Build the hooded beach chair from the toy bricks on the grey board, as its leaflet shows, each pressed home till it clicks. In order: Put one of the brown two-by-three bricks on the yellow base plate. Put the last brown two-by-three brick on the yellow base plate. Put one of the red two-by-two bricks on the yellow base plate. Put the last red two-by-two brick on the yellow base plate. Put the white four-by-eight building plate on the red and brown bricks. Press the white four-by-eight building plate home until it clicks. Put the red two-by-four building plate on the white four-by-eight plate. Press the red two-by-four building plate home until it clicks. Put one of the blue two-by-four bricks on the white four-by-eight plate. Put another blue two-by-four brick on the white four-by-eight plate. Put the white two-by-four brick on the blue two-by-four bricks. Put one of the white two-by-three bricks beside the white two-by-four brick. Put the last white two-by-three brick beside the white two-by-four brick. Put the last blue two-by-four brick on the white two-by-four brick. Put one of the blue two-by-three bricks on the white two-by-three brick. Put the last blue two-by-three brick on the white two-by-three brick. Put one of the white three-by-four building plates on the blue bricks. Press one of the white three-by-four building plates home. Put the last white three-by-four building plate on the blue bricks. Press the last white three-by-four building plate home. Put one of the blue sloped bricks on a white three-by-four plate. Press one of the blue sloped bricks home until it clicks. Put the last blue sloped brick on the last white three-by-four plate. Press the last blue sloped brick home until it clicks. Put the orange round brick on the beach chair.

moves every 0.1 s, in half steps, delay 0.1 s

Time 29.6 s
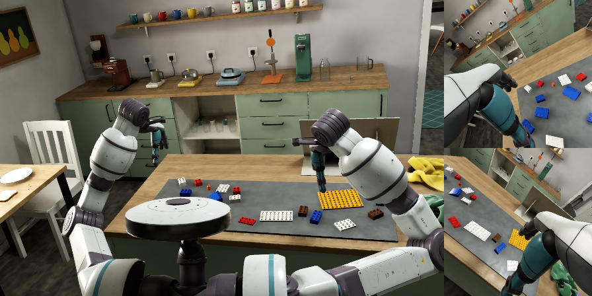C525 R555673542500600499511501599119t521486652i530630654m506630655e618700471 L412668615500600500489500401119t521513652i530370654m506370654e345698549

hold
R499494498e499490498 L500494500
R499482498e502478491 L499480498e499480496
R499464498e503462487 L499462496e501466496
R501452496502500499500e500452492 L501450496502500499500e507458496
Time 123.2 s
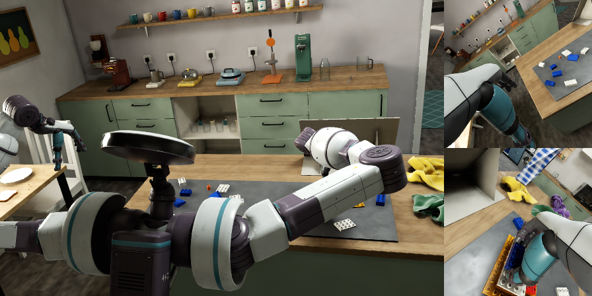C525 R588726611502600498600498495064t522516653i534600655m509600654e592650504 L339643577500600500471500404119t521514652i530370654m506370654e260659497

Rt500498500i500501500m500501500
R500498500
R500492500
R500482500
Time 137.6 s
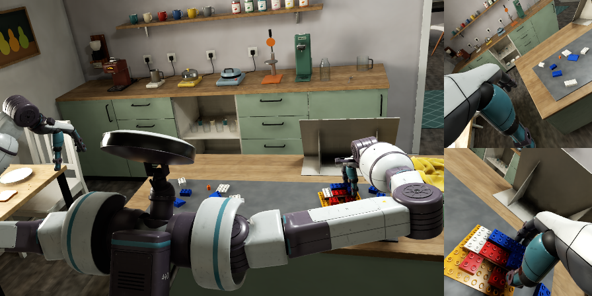C525 R599726607500600500506500600071t521512653i534603655m509603654e601661467 L339643577500600500471500404119t521514652i530370654m506370654e260659497

R500474500
R497472497
R487466488500504500500
R473460476500510500500t500499500i500501500m500501500
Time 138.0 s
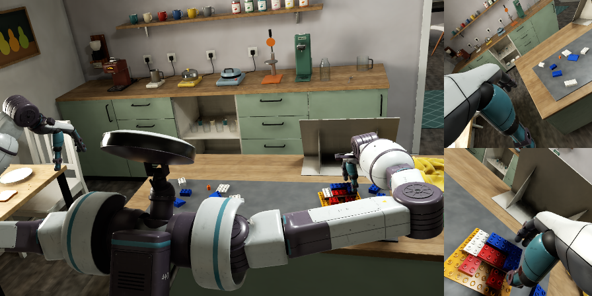C525 R599721606500600500506500600071t521512653i534603655m509603654e601660465 L339643577500600500471500404119t521514652i530370654m506370654e260659497

R454464461499514498500t500498500i500502500m500502500
R437476446500516500500
R422490435500520500500
R414500427498524501500
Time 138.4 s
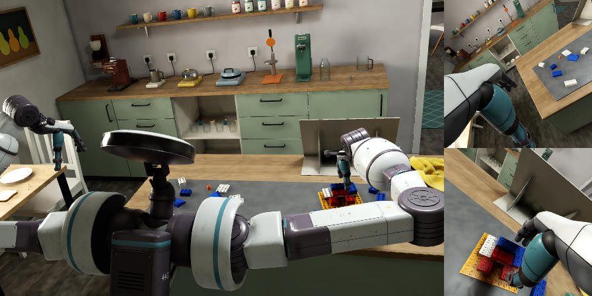C525 R587714597500600501517499598074t521511653i534605655m509605654e601662455 L339643577500600500471500404119t521514652i530370654m506370654e260659497

R411504426498526501500
R414508427498526501500
R419512434498522501500
R429518443498518501500
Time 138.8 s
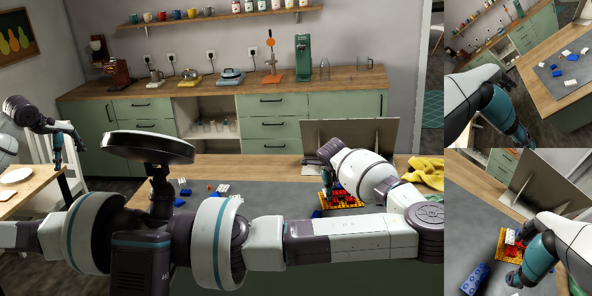C525 R569715581501600501536499593074t521511653i534605655m509605654e600665446 L339643576500600500471500404119t521514652i530370654m506370654e260659497

R445526455499514503500
R461532468499510503500
R477532481496506502500
R491528493
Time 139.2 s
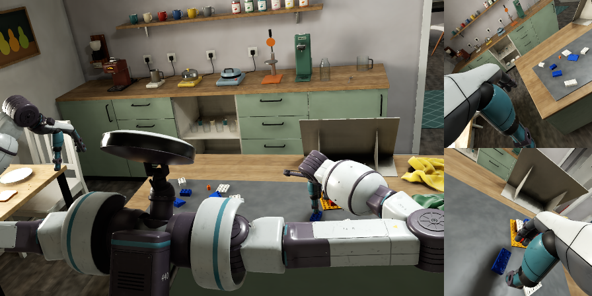C525 R558720571500600501545499589074t521511653i534605655m509605654e600666444 L339643576500600500471500404119t521514652i530370654m506370654e260659497

R497516499
R500506500
hold
hold
R497516514
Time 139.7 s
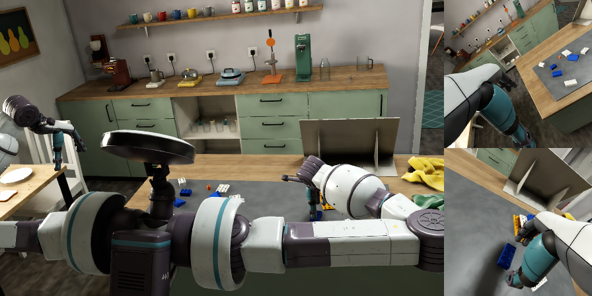C525 R557723571500600500546500589074t521511653i534605655m509605654e600666444 L339643576500600500471500404119t521514652i530370654m506370654e260659497

R495530526500502500500
R498532520
R499528509
R498524501
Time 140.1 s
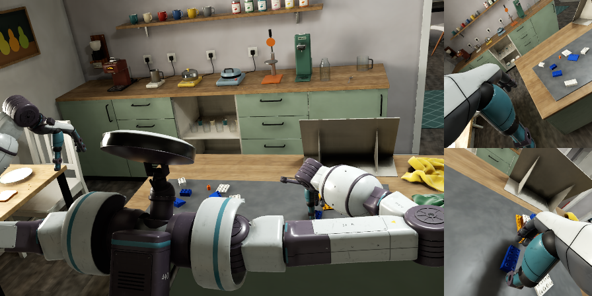C525 R557729575500600500547500588074t521511653i534605655m509605654e600666449 L339643577500600500471500404119t521514652i530370654m506370654e260659497

R499522498
R500518500
R501512502t500503500i500498500m500498500
R500506500t500507500i500495500m500495500
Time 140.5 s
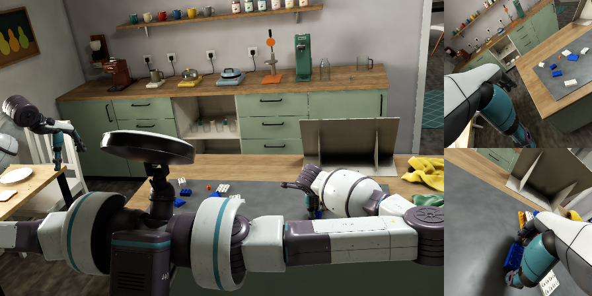C525 R557733575500600500546500589074t521511653i534605655m509605654e600667449 L339643576500600500471500404119t521514652i530370654m506370654e260659497

R500502500t500510500i500492500m500492500
Rt500505500i500490500m500490500
Rt500504500i500495500m500495500
Rt500503500i500500499m500501500
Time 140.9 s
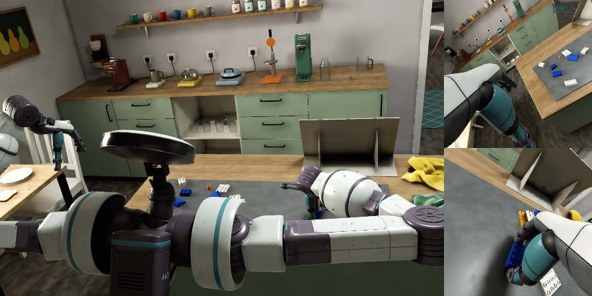C525 R557734575500600500547500589061t521516653i534597655m509597655e600667449 L339643576500600500471500404119t521514652i530370654m506370654e260659497

Rt501510499i500499499m500500499
Rt501515499i499496500m500496499
R500498500i499494500m500494499
R500488500t501514499i499491500m500492499
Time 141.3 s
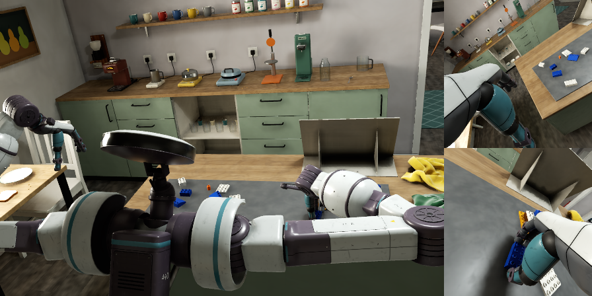C525 R557734575500600500547500589059t522519653i534599655m509599654e600667449 L339643577500600500471500404119t521514652i530370654m506370654e260659497

R500474500
R503458507500496500500
R509446516500492500500
R519442536500486500500
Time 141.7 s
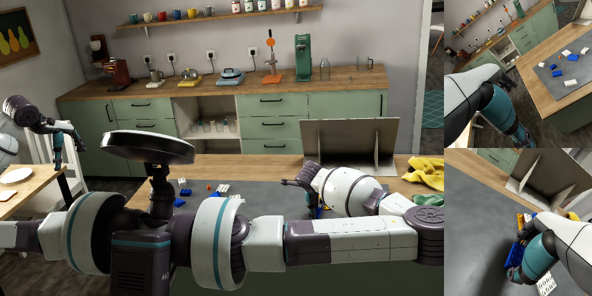C525 R557727576500600500545500589059t522519653i533598655m509598654e600666449 L339643576500600500471500404119t521514652i530370654m506370654e260659497

R532446556500478500500
R543454578500470500500e503480540
R549464588500466500500e501478551 Le500500500
R549478588500468500500e501482556
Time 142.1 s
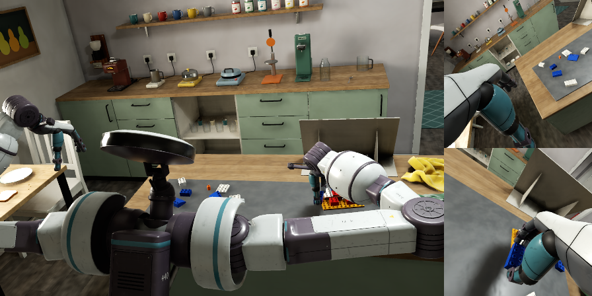C525 R564715590500600500527500596059t522519653i533597655m509598654e601662458 L339643576500600500472500404119t521514652i530370654m506370654e260658496

R545488579502472499500e500486552
R536500563502478499500e499492546
R528516547502484499500
R515526526
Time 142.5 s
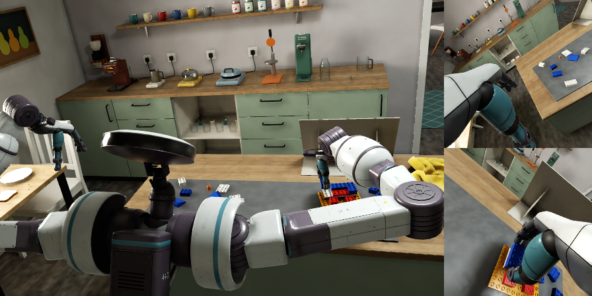C525 R573714605500600499508501600059t522519653i533597655m509598654e601660469 L339643577500600500471500404119t521514652i530370654m506370654e260659497

R506524509502496499500
R500514500
R500504500
hold
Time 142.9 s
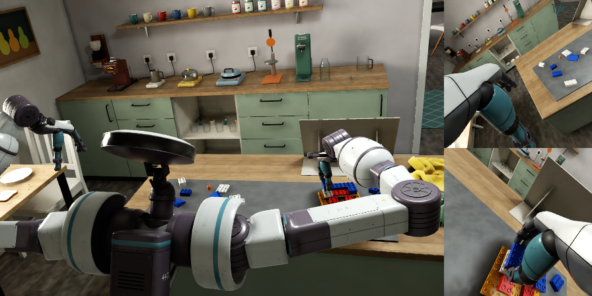C525 R574718608500600500504500600059t522519653i533597655m509598654e601661470 L339643577500600500471500404119t521514652i530370654m506370654e260659497

hold
R502504499
R502506499499502503500
R502510499
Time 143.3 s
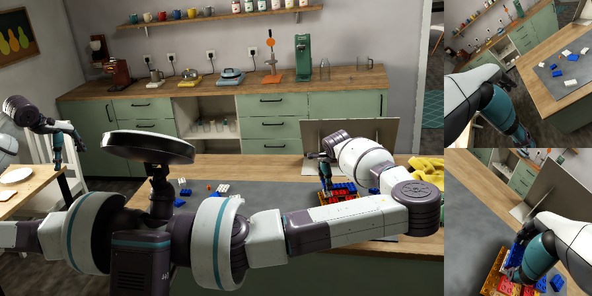C525 R575719608500600500505500600059t522519653i533597655m509598654e601661470 L339643577500600500471500404119t521514652i530370654m506370654e260659497

R502514499
R500516500
R500516500
R502516499
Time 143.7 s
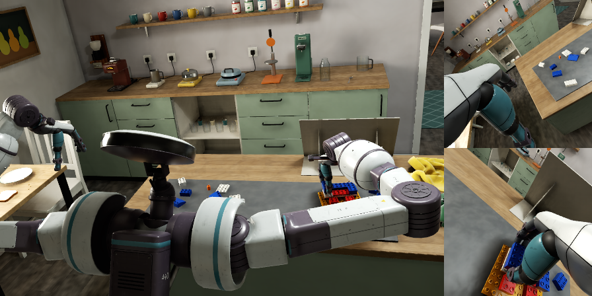C525 R575722608499600499505501600059t522519653i533597655m509598654e601662470 L339643577500600500471500404119t521514652i530370654m506370654e260659497

R504514500
R503512501
R500510500
R500508500
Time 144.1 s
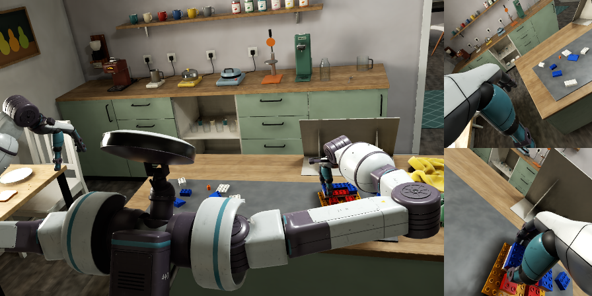C525 R575725608499600499505501600059t522519653i533597655m509598654e601662470 L339643576500600500471500404119t521514652i530370654m506370654e260659497

R500508500
hold
hold
hold
R500512500t501523496i500489498m499489497
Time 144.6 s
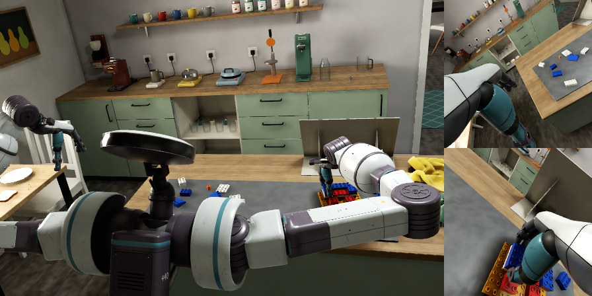C525 R575725608499600500505500600059t521519653i533597655m509598654e601663470 L339643576500600500471500404119t521514652i530370654m506370654e260659497

R500516500t502530494i499485498m499486497
R500520500t502531494
R500526500
R502530499
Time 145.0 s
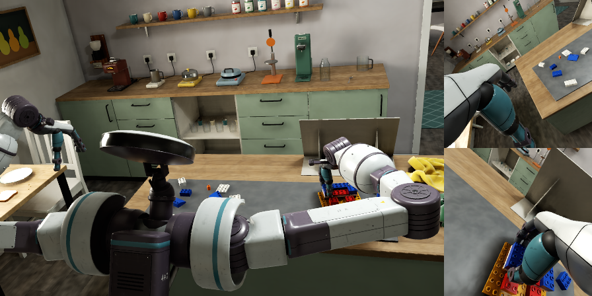C525 R575726608499600500506500600058t521519653i533597655m509597654e601663470 L339643576500600500471500404119t521514652i530370654m506370654e260659497

R502534499
hold
hold
R502520499
R502514499t503529494m500486497
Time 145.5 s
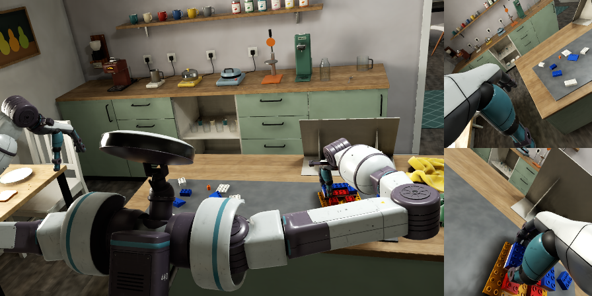C525 R575726608499600500506500600057t520519653i533597655m509597654e601663470 L339643576500600500471500404119t521514652i530370654m506370654e260659497

R500508500
R500504500t502522497i499489499m500490498
R500502500t500507500i500496500m500496500
Rt499500500i500501500m499500500
R500504500t500499500m500501500
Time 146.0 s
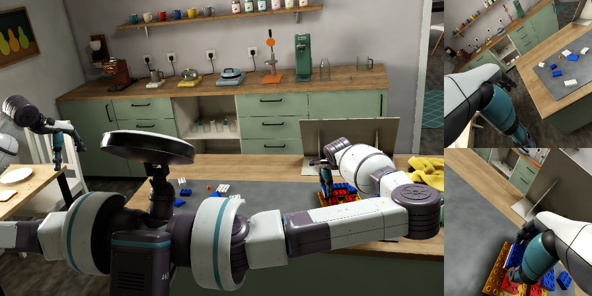C525 R575726608499600500505500600060t521518653i534598655m509598655e601663470 L339643576500600500472500404119t521514652i530370654m506370654e260659497

Ri500501500e501492502
Ri500501500m500501500
Rt500498500i500503500m500503500
Rt500495500i500505500m500505500
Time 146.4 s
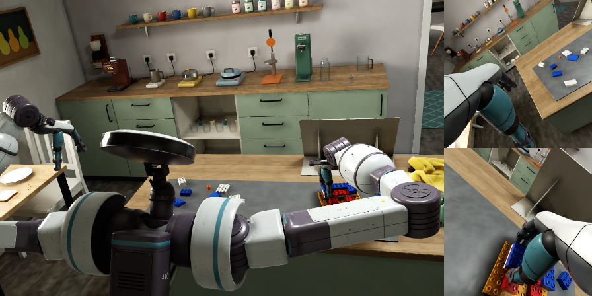C525 R575727608499600499505501600063t521517653i534600655m509600655e601662470 L339643577500600500471500404119t521514652i530370654m506370654e260659497

Ri500503500
Rt501497500m500501500
R500498500t501500500
R500492500
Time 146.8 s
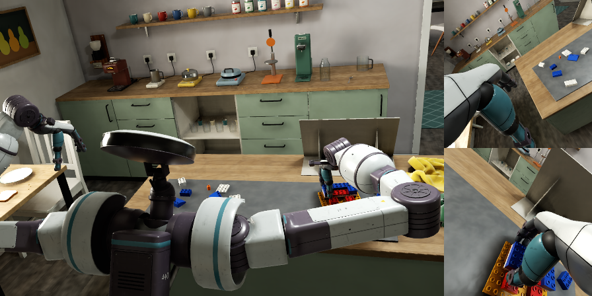C525 R575727608499600499505501600071t521512653i534603655m509604654e601662470 L339643577500600500471500404119t521514652i530370654m506370654e260659497

R500482500
R500474500
R496468500
R482460499499502498500
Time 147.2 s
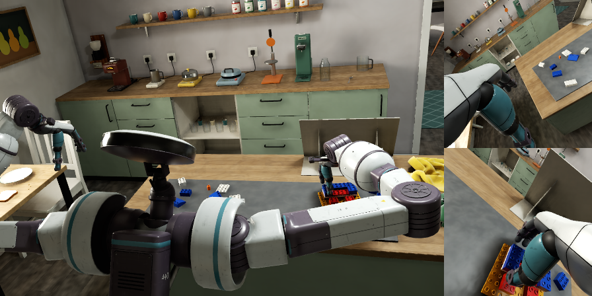C525 R575721608499600500505500600070t521513653i534603655m509603655e601661470 L339643577500600500471500404119t521514652i530370654m506370654e260659497

R462454498500504500500t500502500i500499500m500498500
R434462497500506500500t500505500i500495500m500495500
R410474496498508501500t500508500i500492500m500492500e496480523
R392486494498510501500t500510500i500490500m500490500
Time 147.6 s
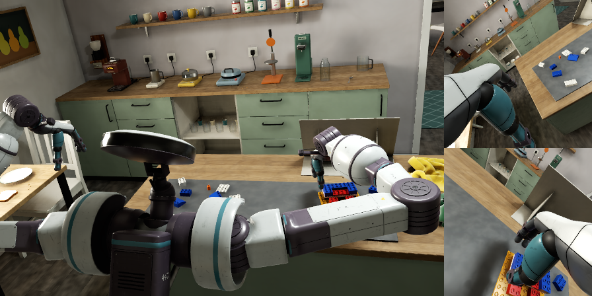C525 R562713607499600499510501600061t522518653i534599655m509598655e600658473 L340643576500600500472500404119t521514652i530370654m506370654e260659497

R381494495500510500500t500509500i500495500m500495500
R377502494500510500500t500503500i500495500m500495500
R379502493500512500500t500502500i500496500m500497500e488480565
R379502493498512501500
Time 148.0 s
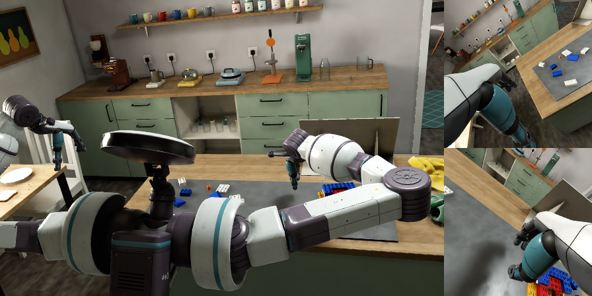C525 R536713605500600500519500598046t522525653i534591655m509591655e598655484 L339643576500600500471500404119t521514652i530370654m506370654e260659497

R379502493498512501500t500509499i500495499m500495499
R377504494500512500500t499500500i500499500m500499500e471476594
R377502496500514500500t500499500i500501500
R379500493498514501500
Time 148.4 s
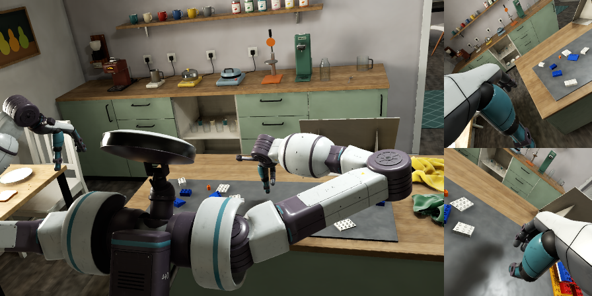C525 R509713604500600500529500596041t521527653i534588655m509588654e592650504 L339643576500600500471500404119t521514652i530370654m506370654e260658497

R379502493498514501500e447478613
R377502494500514500500e434474618
R377502494500514500500e425474617
R377502494500512500500e413476615
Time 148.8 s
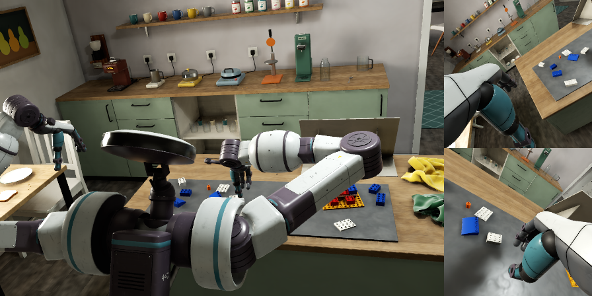C525 R486713602499600500538500593043t521526653i534589655m509589654e582647523 L340643576500600500472500404119t521514652i530370654m506370654e260659497

R379502493499512498500
R379502493497514499500
R379502493498514501500
R379502493500512500500
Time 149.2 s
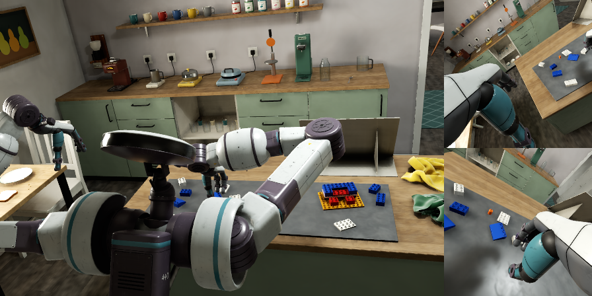C525 R456714600500600500548500587043t521526653i534589655m509589654e555642553 L339643577500600500472500404119t521514652i530370654m506370654e260659497

R378502492500512500500e370464579
R378502492500510500500e367448565
R380502493500510500500e366468557
R389510493500510500500e380498551
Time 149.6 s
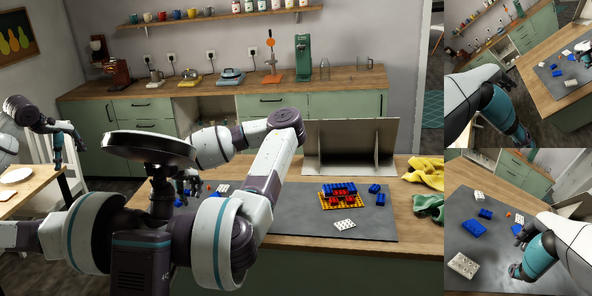C525 R430714599500600500556500583043t521526653i534589655m509589654e526635569 L339643576500600500472500404119t521514652i530370654m506370654e260659497

R401516495500508500500e390488536
R423526497e404470520
R445532497501504502500e433490515
R471532497e466512512
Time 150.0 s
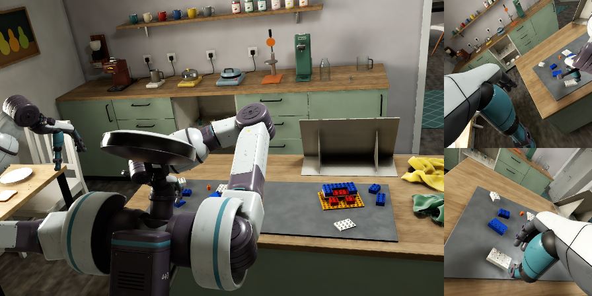C525 R412720598501600500560499580043t521526653i534589655m509589654e505633575 L339643577500600500471500404119t521514652i530370654m506370654e260659497

R491528499
R500516500
hold
R502500499
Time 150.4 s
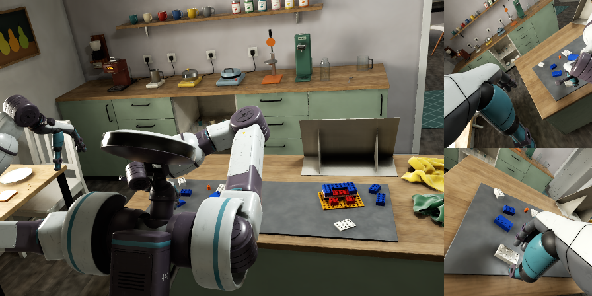C525 R411723598500600500560500580043t521526653i534589655m509589654e504635576 L340643577500600500471500404119t521514652i530370654m506370654e260659497

hold
R501502502
R500514515500502500500
R500528526
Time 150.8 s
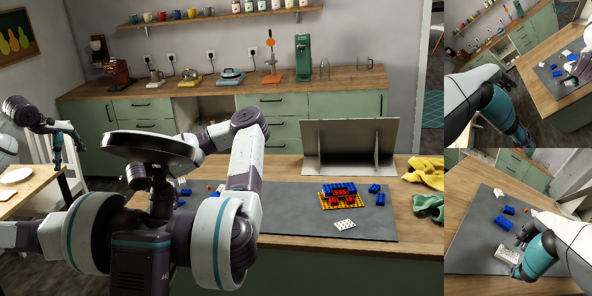C525 R411725599500600500561500579043t521526653i534589655m509589654e504636576 L339643576500600500471500404119t521514652i530370654m506370654e260659497

R500532522
R500528511500500500500
R501524502
R500522500500500500500
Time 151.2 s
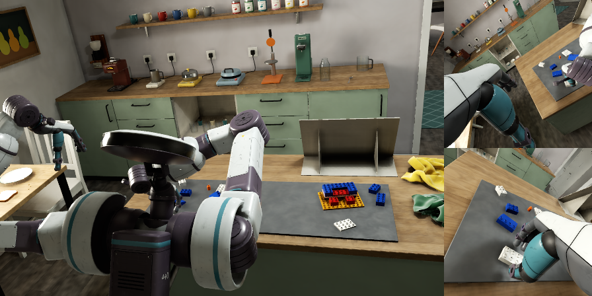C525 R411730602500600500561500579043t521526653i534589655m509589654e503639577 L339643577500600500471500404119t521514652i530370654m506370654e260659497

R500518500
R500512500t500502500i500498500m500498500
Rt500505500i500494500m500495500
Rt500508500i500491500m500492500
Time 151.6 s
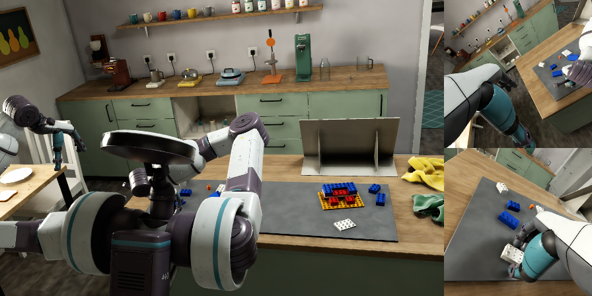C525 R411734602500600500561500579038t522528653i534587655m509587654e502641578 L339643577500600500471500404119t521514652i530370654m506370654e260659497

Rt500510500i500490500m500490500
Rt500504500i500494500m500495500
Rt500501499i500499499m500499499
R500502500t500507498i499497498m500498498
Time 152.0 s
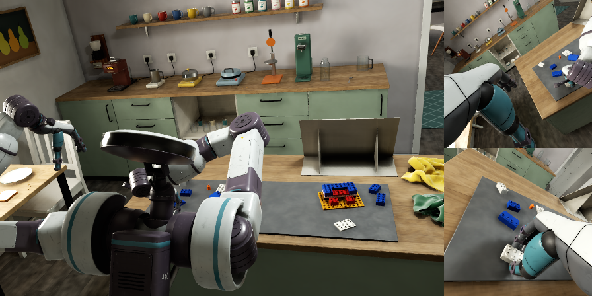C525 R411733602500600500561500579029t521532654i534581655m509581655e502641578 L339643577500600500471500404119t521514652i530370654m506370654e260659497

Rt501513496i499495498m500495497
R500498500t501514497i499494499m500494498
R500486500t501514497i499493499
R502470499t501513497
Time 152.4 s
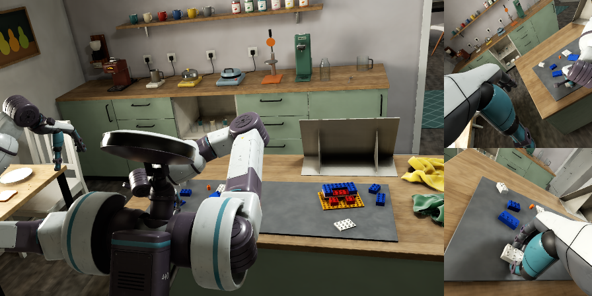C525 R411732602500600500561500579027t522534653i533581655m509581654e503641577 L339643577500600500471500404119t521514652i530370654m506370654e260659497

R511454500i499493498
R527444502500498500500
R555444503500494500500
R581450504500494500500
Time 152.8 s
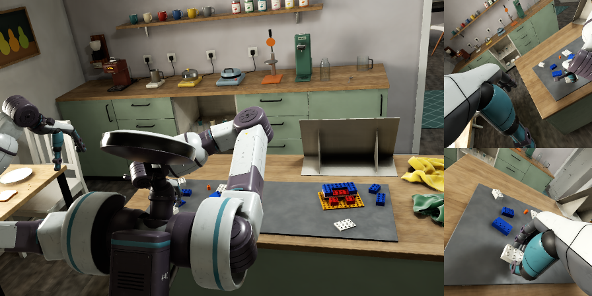C525 R417722602500600500559500581027t521534653i533581655m509581654e511634574 L339643577500600500471500404119t521514652i530370654m506370654e260659497

R604466505500492500500
R617480506500490500500
R621488507498490501500e625490436
R621492507499490498500e620492429
